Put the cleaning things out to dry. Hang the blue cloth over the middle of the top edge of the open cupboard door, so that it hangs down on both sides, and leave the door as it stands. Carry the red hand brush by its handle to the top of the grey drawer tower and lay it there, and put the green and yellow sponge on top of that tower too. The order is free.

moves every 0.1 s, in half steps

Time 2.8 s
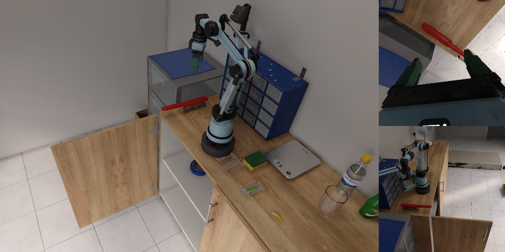C542 R522671551500600500476500403094

hold
R495506511
R489514530500500500494
R478526559
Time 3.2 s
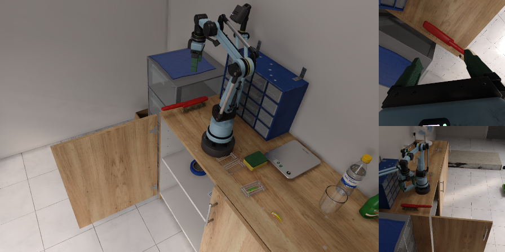C542 R521673555500600500476500403094

R469538582500500500490
R462546597
R463546599500500500496
R462546601
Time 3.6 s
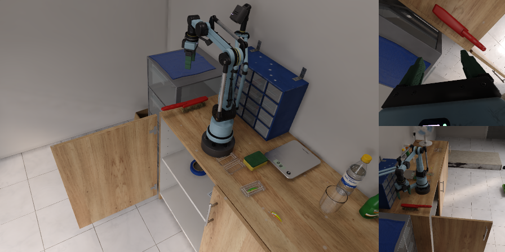C542 R514681573500600499476499403081

R461548603502502501496
R461548603
R461546603502500501496
R462546601
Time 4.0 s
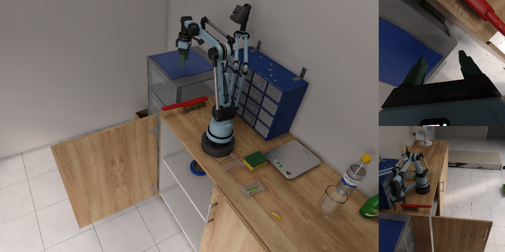C542 R507689590500600499475499403073

R462548601
R467542590
R472532572503502499500
R482520545
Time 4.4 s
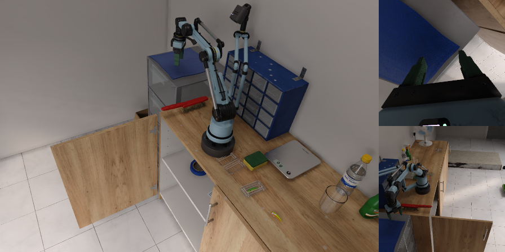C542 R500698609500600500475500403073

R493508519500500500497
R500500504500500500500
R500498500
hold
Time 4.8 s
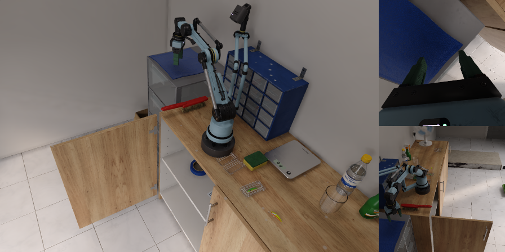C542 R499699610500600500475500403073

hold
hold
hold
R498520499
R495542497500498500500
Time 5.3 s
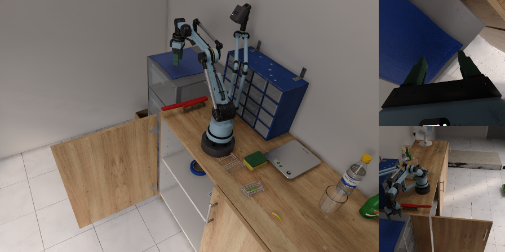C542 R499701610500600500475500403070

R489570495
R485584493500496500500
R489578495
R494562499
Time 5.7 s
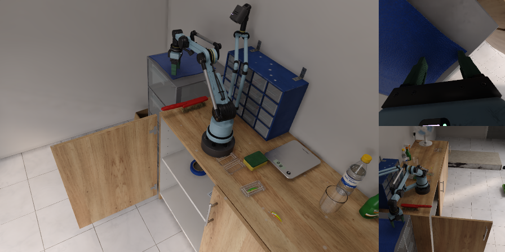C542 R497716609500600500477500403070

R497540501
R500524500
R500512500
R500510500500500500490
R500510500500500500490
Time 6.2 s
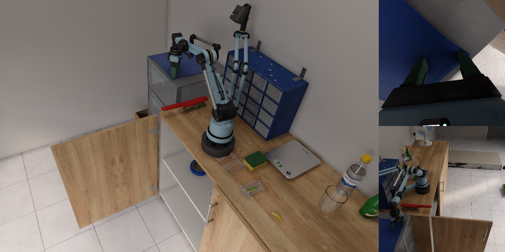C542 R497719609500600500477500403070

R500510500500500500490
R500510500500500500490
R500510500500500500490
R500510500500500500490
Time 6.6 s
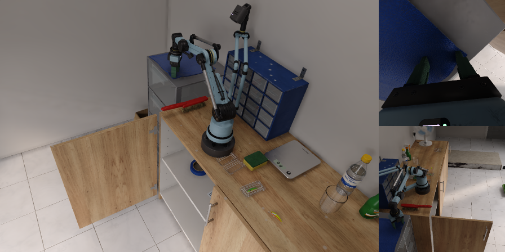C542 R497719609500600500477500403056

R500510500500500500490
R500510500500500500490
R500510500500500500490
R500510500500500500490
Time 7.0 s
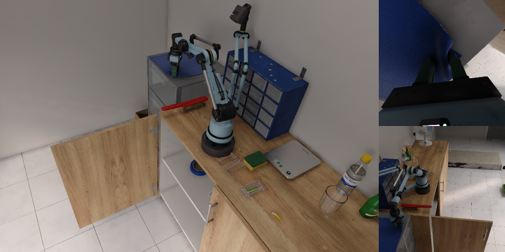C542 R497719609500600500477500403037

R500510500500500500490
R500510500500500500490
R500510500500500500490
R502510501500500500490
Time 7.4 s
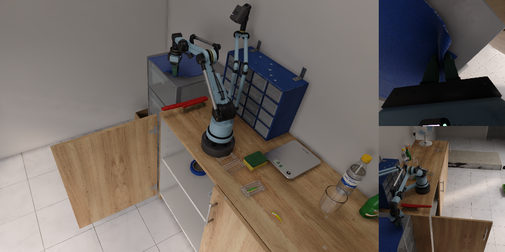C542 R497719609500600500477500403017

R502510501500500500491
R502508501500500500494
hold
hold
hold
R500510500
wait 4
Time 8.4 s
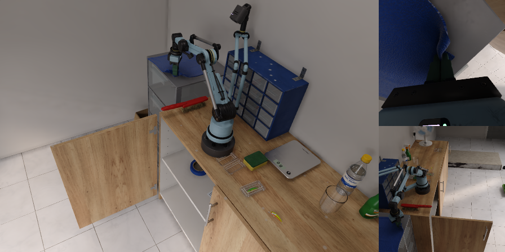C542 R497719609500600500477500403006

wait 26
R500506500
R497490498
R493470496
R487438490499500502490
R485414486501500503500
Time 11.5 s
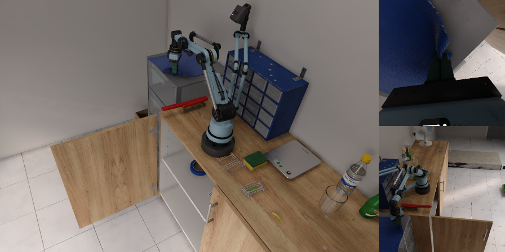C542 R495714608500600500477500403006

R475402480502500508500
R466396475505500515500
R458394470505500522500
R454394465508502526500
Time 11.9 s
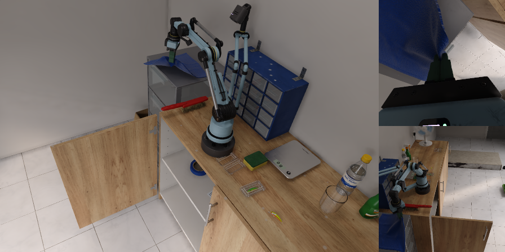C542 R490694604491600502477500403005

R450394463507502527500
R448392462507500530500
R449392464507500530500
R449392464507500530500
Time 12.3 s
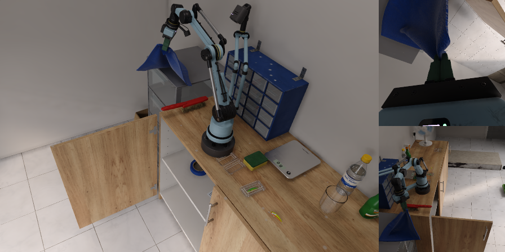C542 R480673596473596507476500403005

R449394464507500530500
R449396464506500529500
R458412470506500525500
R470436477505500519500
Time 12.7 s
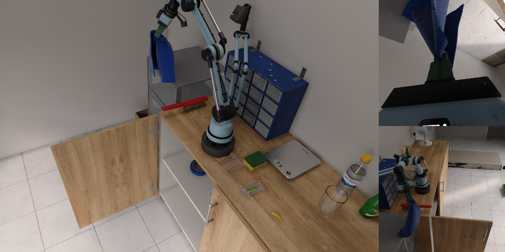C542 R470652589456589511476500403005

R484466488
hold
hold
hold
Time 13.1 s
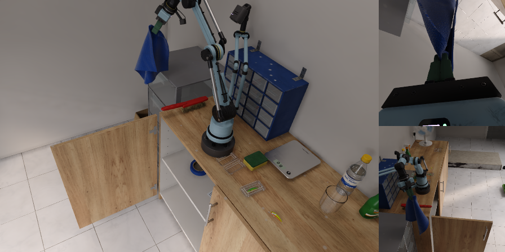C542 R468648588451587512476500403005

hold
hold
R486504484500496500500
R469508462499490502500
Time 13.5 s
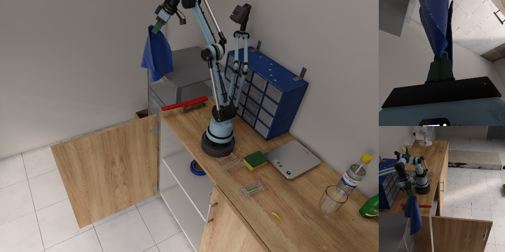C542 R468648587451587512477500403005

R446514435499482502500
R435520418501476503500
R427522409502472501500
R423522407499472502500
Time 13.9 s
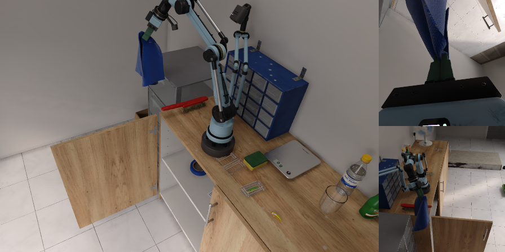C542 R456652573449586505491500400005

R425522408499472502500
R427524409499472502500
R427528409499472502500
R427534409499472502500
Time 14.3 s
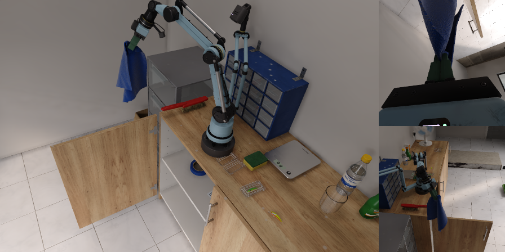C542 R441657554449586495509500400005

R431544414500472500500
R432554416501472498500
R436564424501474498500
R440572429502474497500
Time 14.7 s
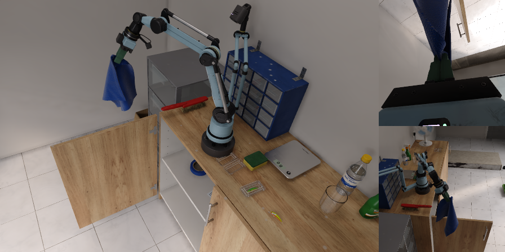C542 R428667538451586487527500404005

R448582440500476496500
R454592449501478494500
R458600453502480492500
R463600457505482491500
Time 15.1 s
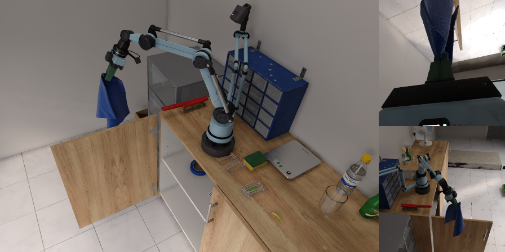C542 R419682528456588481539500408005

R470600449505482489500
R483592440506484487500
R505568423509488482500
R528542407514492478500
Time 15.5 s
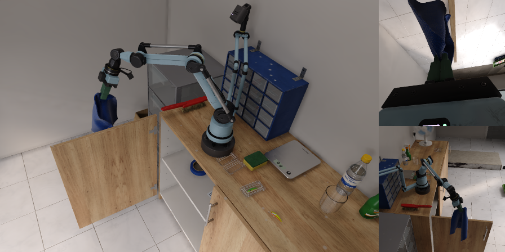C542 R415703515466592481550500413005

R548520398515496476500
R557514399517498475500
R556524408520500479500
R551542412524500484500
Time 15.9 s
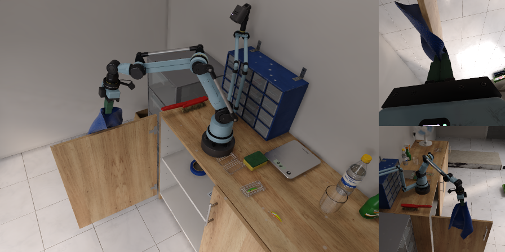C542 R425707496481598492551503414005

R546562420527500491500
R543574430529502494500
R537586438532502498500
R530592446531502500500
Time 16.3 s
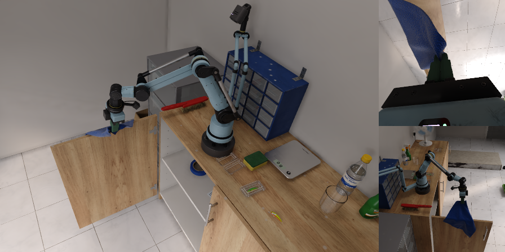C542 R434721481486598512550517415005

R523600462528500503500
R514606478525500506500
R504612493523500509500
R496608507520502510500
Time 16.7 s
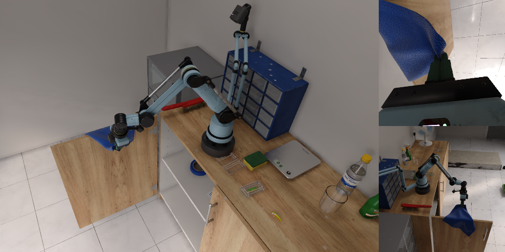C542 R437739476483595527549532419005

R485600524514500508500
R478588536510500506500
R474570547
R470556550
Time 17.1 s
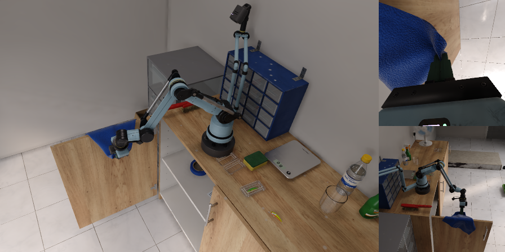C542 R433760482478591536547542422005

R475540545
R480528532502500501540
R489516519502500501540
R495506509502500501540
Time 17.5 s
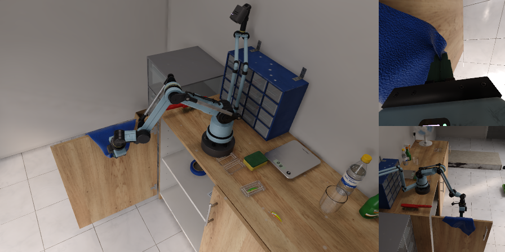C542 R429766489478591536547542422005

R499500502500500500540
R501500498500500500540
hold
hold
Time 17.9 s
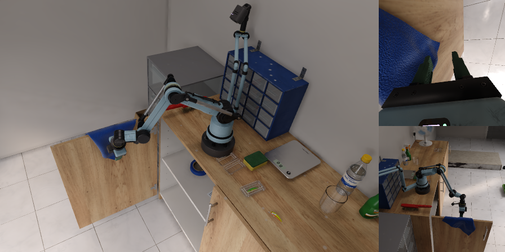C542 R429766489478591536547542422045

hold
hold
hold
hold
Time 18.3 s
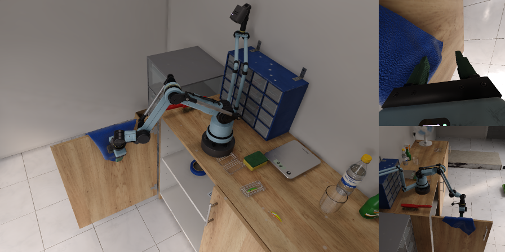C542 R429766489478591536547542422060

hold
hold
hold
R508480491
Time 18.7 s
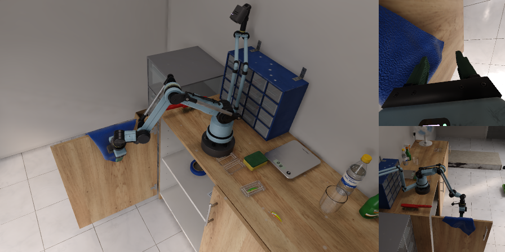C542 R429766489478591536547542422060

R515458479
R527428467499500497500
R536408468498500496500
R543396479492500490500
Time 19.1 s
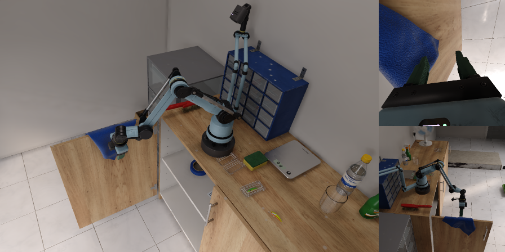C542 R433754484479591535547541422060

R548392499487502483500
R549396520482502475500
R549398535480504471500
R551398543480504471500
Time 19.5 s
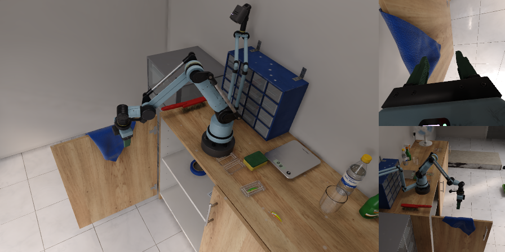C542 R443733486493596526551525418060

R554402549481504470500
R562414559486502468500
R569424568492502467500
R576436579499502467500
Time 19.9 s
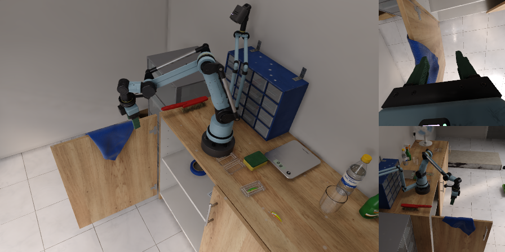C542 R455716497514598516553506415060

R577448584505502468500
R580462591511502470500
R586472594515502467500
R586480597517500468500
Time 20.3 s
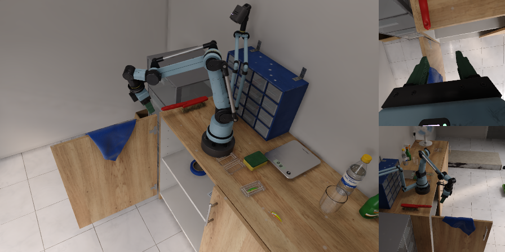C542 R470707514534592521552500415060

R583482595519500469500
R569486579516500474500
R552490557511500481500
R529494534506500490500
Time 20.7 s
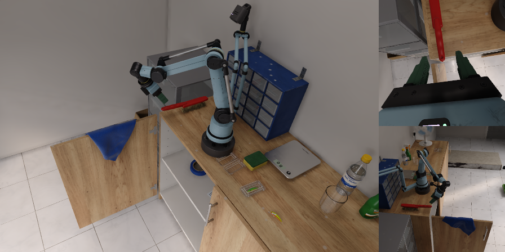C542 R484704530548582529552499415060

hold
hold
hold
hold
hold
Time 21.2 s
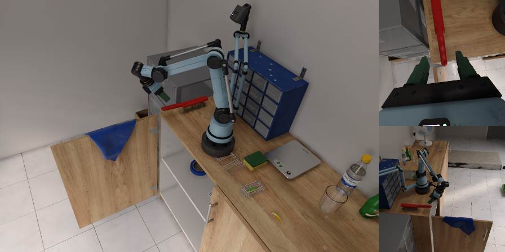C542 R485704531550581530552500415060

R509516505
R517534510
R529556518
R536570522501502498500
